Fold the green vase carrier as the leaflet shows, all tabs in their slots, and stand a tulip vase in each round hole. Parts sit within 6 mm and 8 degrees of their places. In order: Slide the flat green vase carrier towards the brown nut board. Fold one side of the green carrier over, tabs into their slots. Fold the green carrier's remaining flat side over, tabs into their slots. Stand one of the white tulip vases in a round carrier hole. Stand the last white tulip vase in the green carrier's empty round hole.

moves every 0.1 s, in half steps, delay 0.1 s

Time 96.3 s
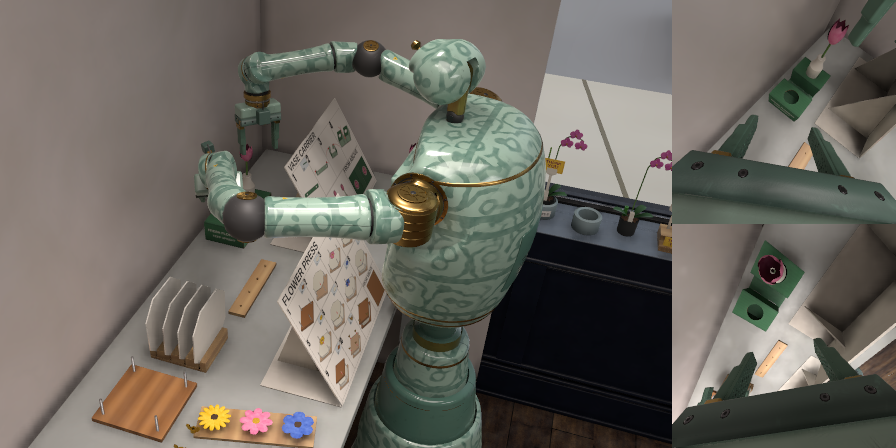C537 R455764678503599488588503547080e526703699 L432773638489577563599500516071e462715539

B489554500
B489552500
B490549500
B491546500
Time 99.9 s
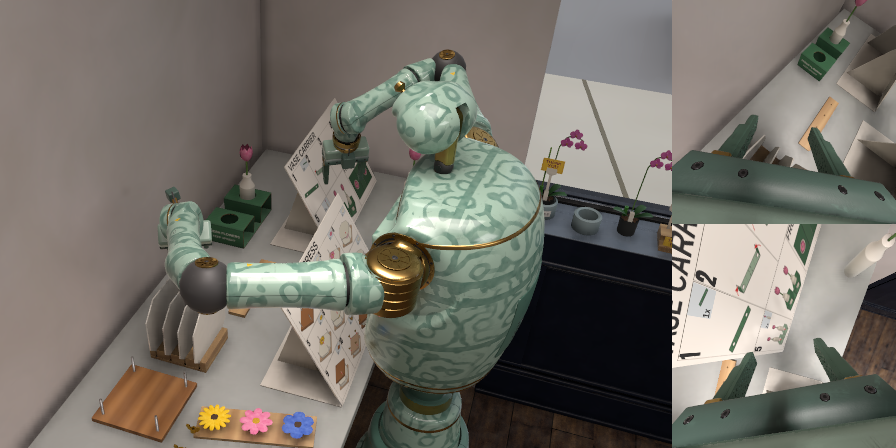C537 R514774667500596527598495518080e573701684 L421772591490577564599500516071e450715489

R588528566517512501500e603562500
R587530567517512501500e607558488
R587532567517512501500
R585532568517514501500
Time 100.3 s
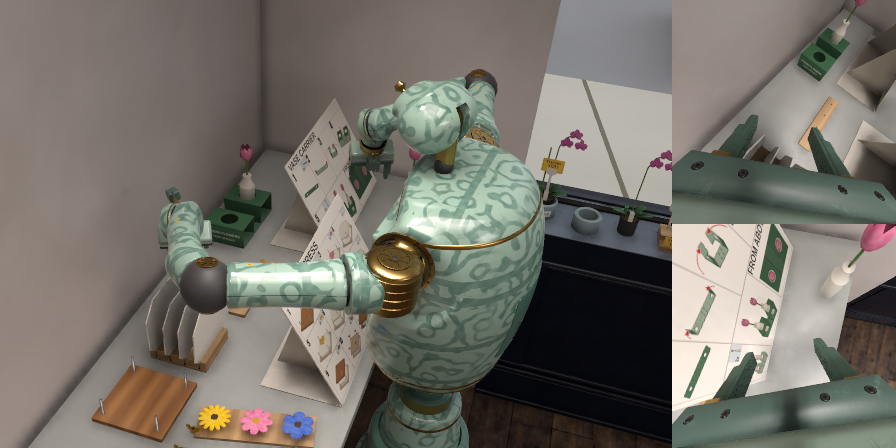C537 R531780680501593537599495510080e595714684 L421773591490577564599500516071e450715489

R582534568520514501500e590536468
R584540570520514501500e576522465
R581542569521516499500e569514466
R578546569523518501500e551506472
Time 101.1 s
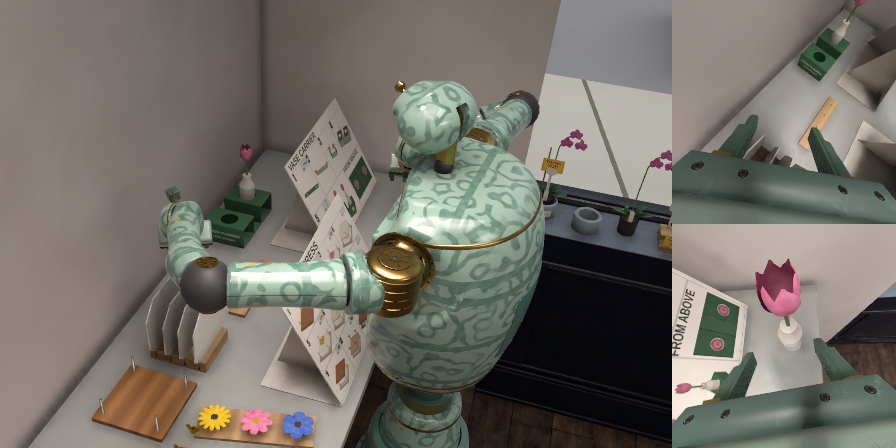C537 R560797705509580560599498488080e621722674 L421772591490577563599500516071e450715489

R509522513511506500500
R504512504506504500500
R503506503
R501502501500502500500
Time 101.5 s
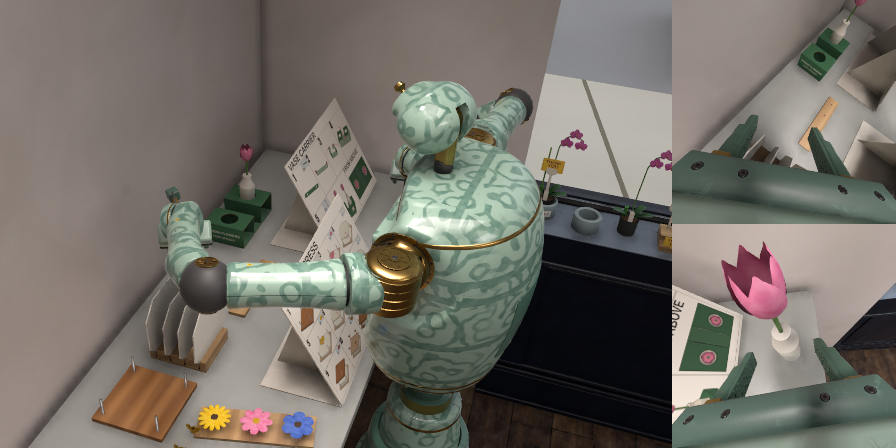C537 R563802708512574566598500483080e617721676 L421773591490577563599500516071e450715489

hold
hold
R505516512
R512532524
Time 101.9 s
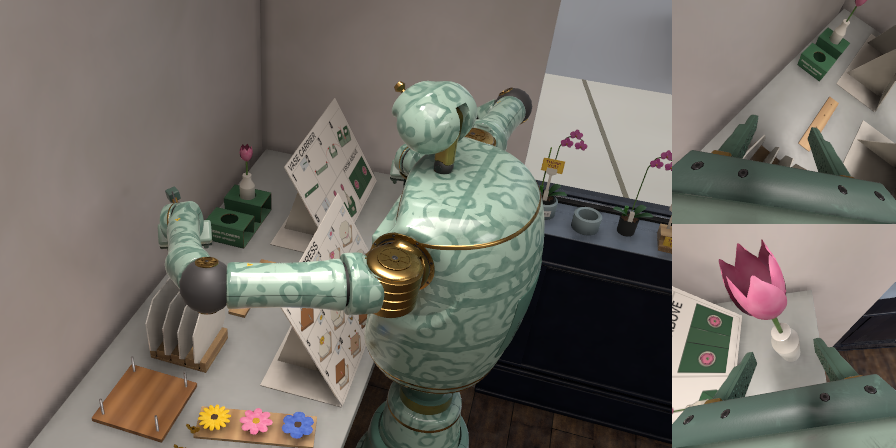C537 R563803709512574566598500482080e617721676 L421773591490577563599500516071e450715489

R512540533
R507538531
R505528523
R502516511
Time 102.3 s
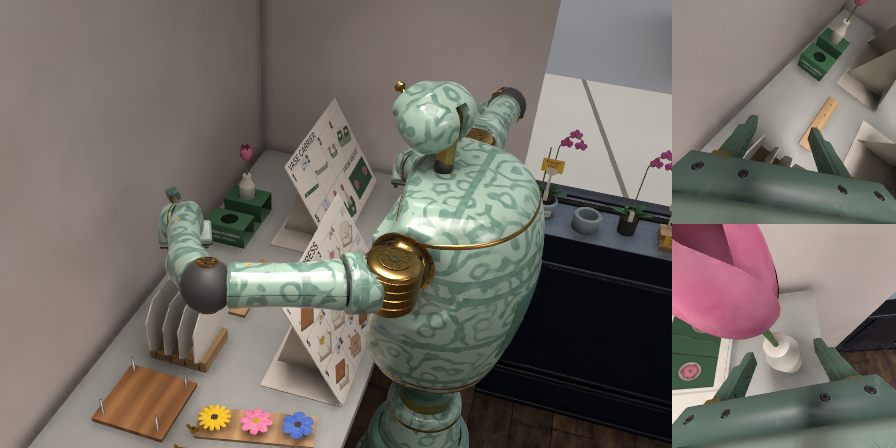C537 R565811715512574566598500482080e613722678 L421773591490577563599500516071e450715489

R501506504
hold
hold
R500498500500500500460
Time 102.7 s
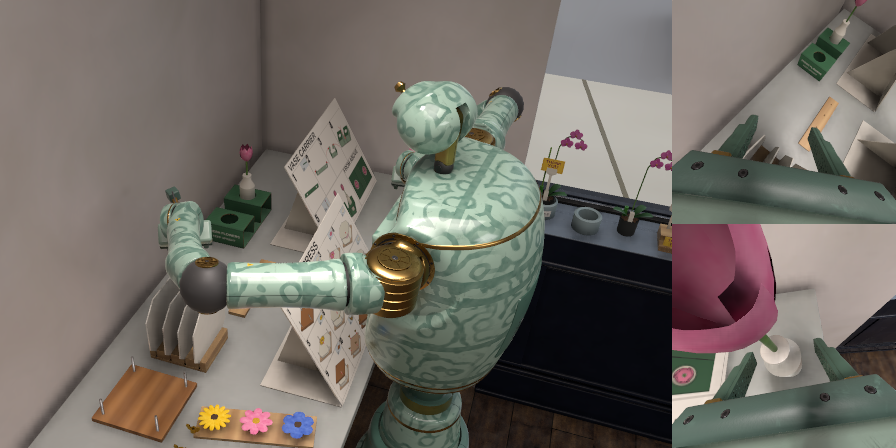C537 R565812716512574566598500482080e612722679 L421772591490577563599500516071e450715489

R500498500500500500460
R500498500500500500463
hold
hold
R500484500
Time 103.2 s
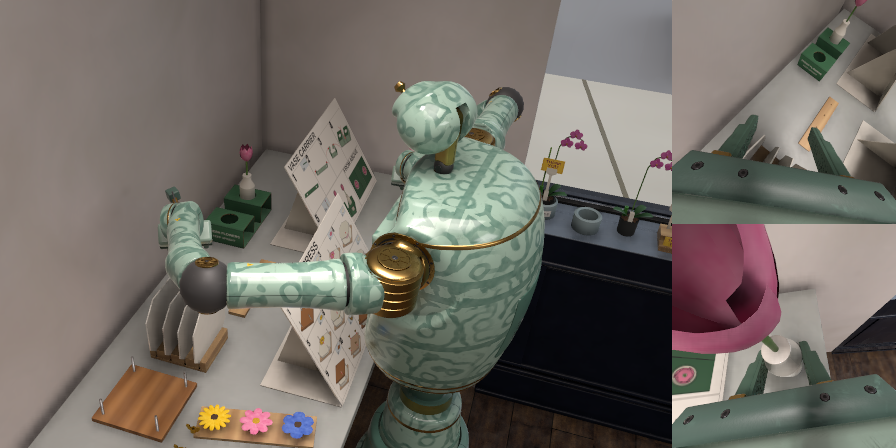C537 R565812716512575566598500482043e612722679 L421773591490577563599500516071e450715489

R499466499500500500493
R493444495501500501504
R485426492
R474410489501500499500
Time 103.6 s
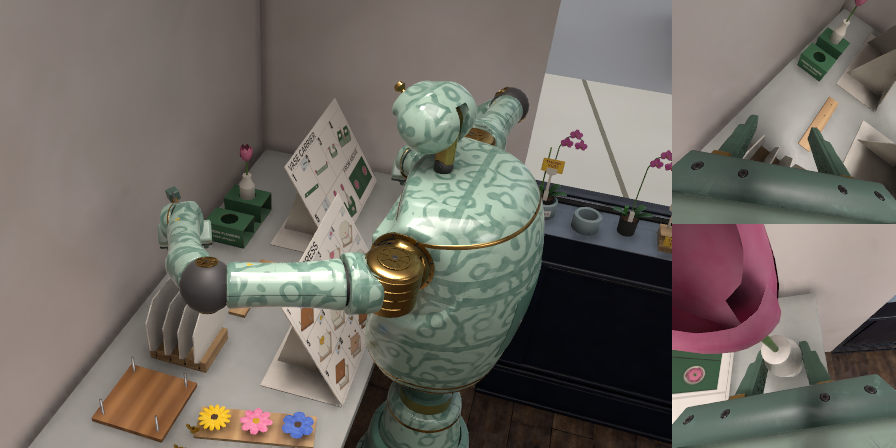C537 R565808716512575565598500482043e616721677 L421773591490577563599500516071e450715489

R461400487
R451400485
R444404484
R437408479
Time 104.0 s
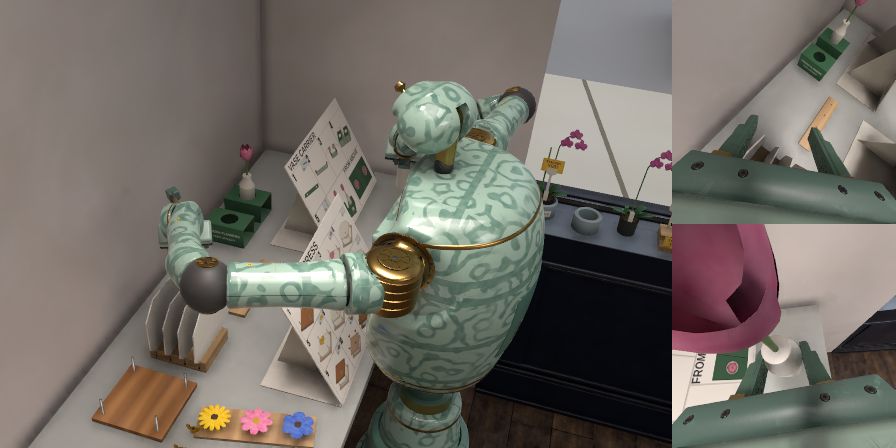C537 R558789714512574566598500482043e618720676 L421773591490577563599500516071e450715489

R432410476
R426414476
R423418476500498500500
R417424476501494501500
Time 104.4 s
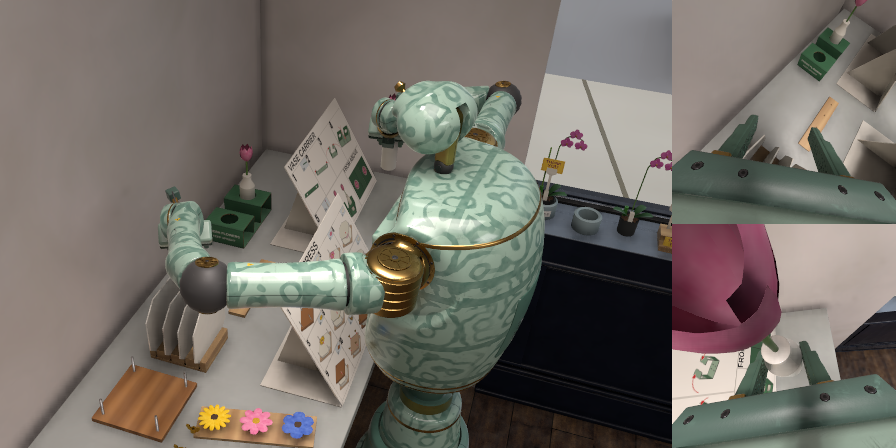C537 R543769709512574566598499482043e608719680 L421773591489577563599500516071e450715489

R415426473501490501500
R412430473500488500500
R410434471500488500500
R406440470501488501500e411456507 Le500500500
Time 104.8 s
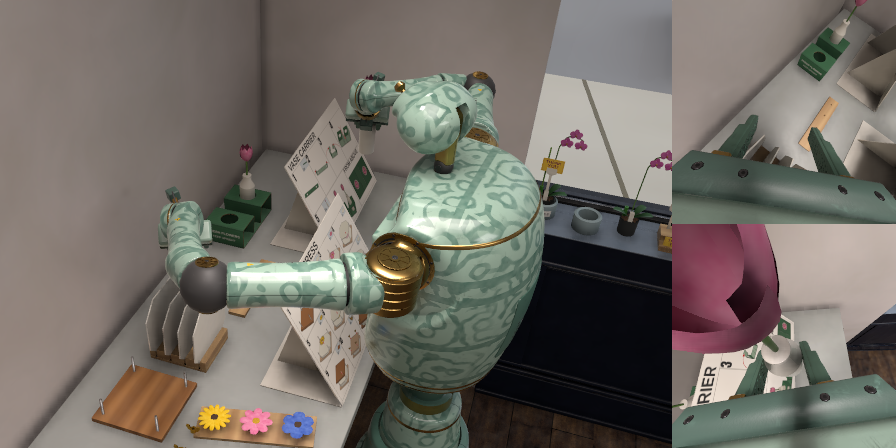C537 R526754704508575566599500488043e592715685 L421773591489577563599500516071e450715489

R404444467501488501500e410440497
R402448468500488500500e414434490
R401454467500488500500e412438481
R399460468501486501500e413454477
